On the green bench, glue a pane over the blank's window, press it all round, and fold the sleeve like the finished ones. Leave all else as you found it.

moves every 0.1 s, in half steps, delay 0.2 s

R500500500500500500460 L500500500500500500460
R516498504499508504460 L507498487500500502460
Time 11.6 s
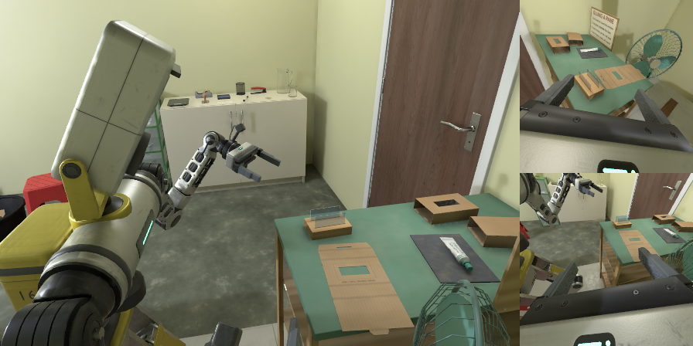C526 R494606339517532593596472492110e440643274 L504609482582529450447502415110e416646485

R540494511498522508460 L519494470501498504460
R564492517497534512460 L532492450504496507488
R581490521498544516500 L541490438504494509500
R593488524497550520500 L545490428504494509500
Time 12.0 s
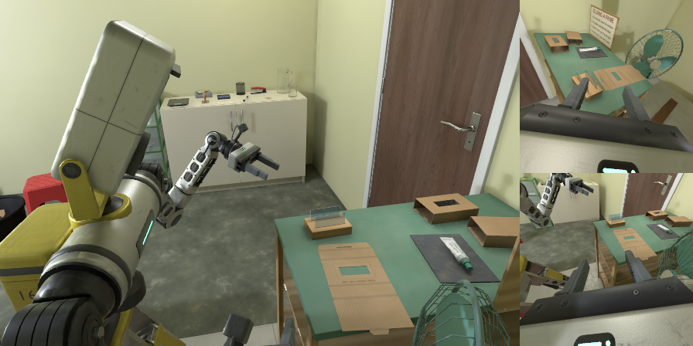C526 R499606341525534591596476483051e441642273 L507609478582531451448501415059e417646486

R599486525497554522500e569438475 L549488423506492510500
R601486523497556522500e590442494 L551486419506492512500
R603488524497558520500e606454520 L552486418504494511500e564438543
R596488520496556519500e609466544 L549488421504494511500e572436533
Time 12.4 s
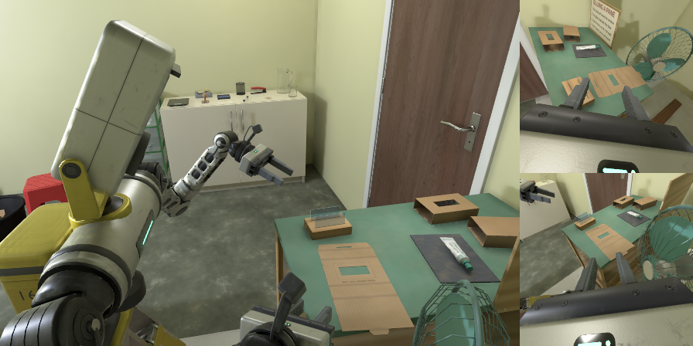C526 R519603346550542576586489450034e452631267 L517606462581539456452501412059e423639493

R584486519496550518500 L545488428504494509500e579440520
R574488517498544516500 L545488430504494509500e595456499
R564492515499538514500 L547488429504492511500e613476475
R551494510498530510500 L549486423504492511500e622484452
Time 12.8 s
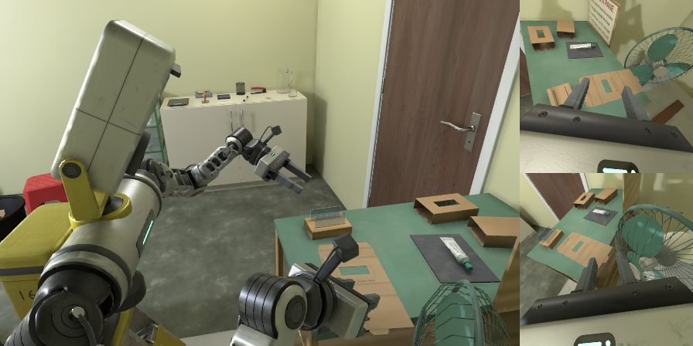C526 R538601351568552552562497421034e475623275 L528604446580547461456500410059e438626501

R525496506499516506500 L546486424504494509500e612486442
L543486430504496507500e596484438
R500500500 L536490441504496507500
L527492455503496507500
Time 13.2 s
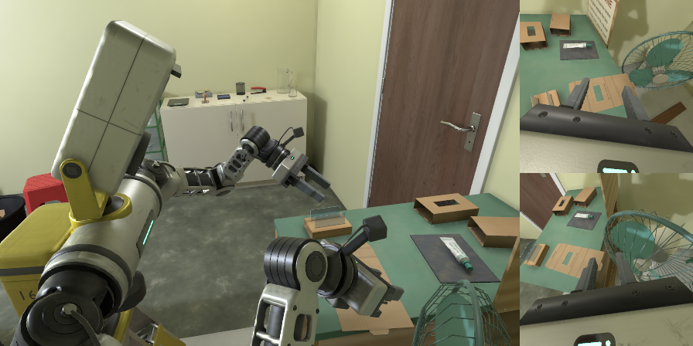C526 R547600353572558539547500412034e486619285 L538601430577554467461499408059e462622493

L513496478
L503498495
hold
hold
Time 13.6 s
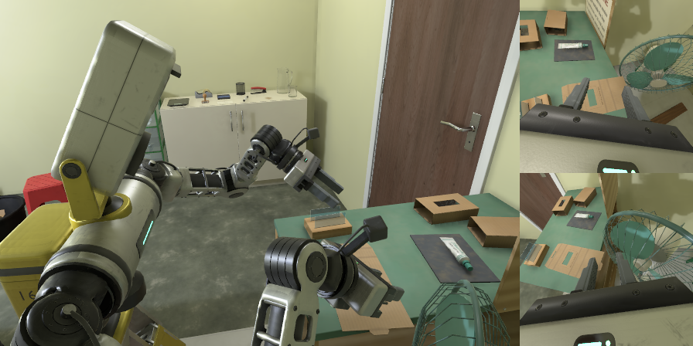C526 R547600353572558539547500412034e486619285 L543600423576557470463500407059e474619484

hold
B500500504
B500500510
B500500516
L500500500502500500500 B500500522
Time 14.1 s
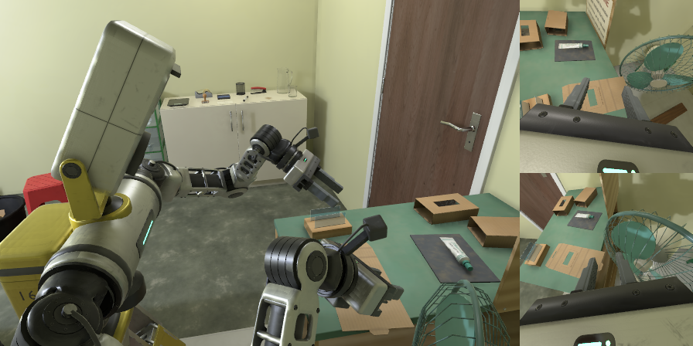C526 R547600354572558539548500412034e486619285 L543600424576557470464500407059e474619484

B500500528
R500500502 L500500502500500500500 B500500533
B500500539
B500500545
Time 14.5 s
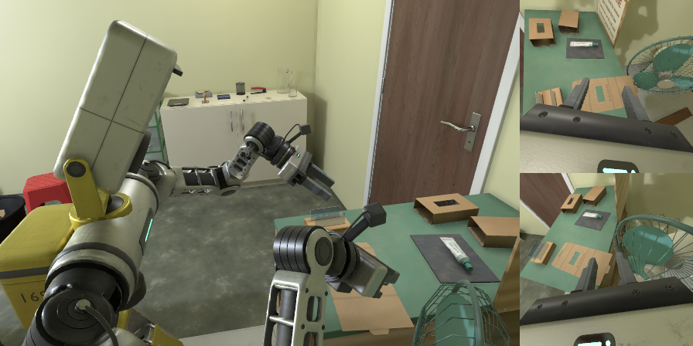C526 R549600364569558544554500416034e492619290 L539600433578558476471500404059e468619487

B500500550
B500500554
B500500559
R500500502 B500500563
